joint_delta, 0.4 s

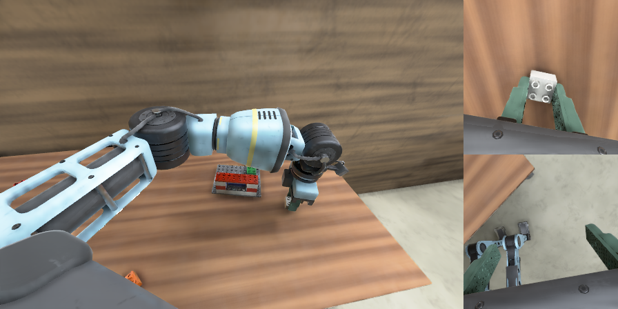R joints 135 78 -75 131 -71 108 -125, 362 -350 200, 1 0 -100, 0 -100 0, 110. L joints 122 4 -94 77 -91 86 -7, 531 -39 35, -1 0 -100, -98 -18 0, 30. Torso joints 306. Base. Head 21 42. Camera 223 30 453, 69 27 -67, 36 -93 0

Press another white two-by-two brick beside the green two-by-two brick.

R500499500500500500501500 L557553541523545559483470
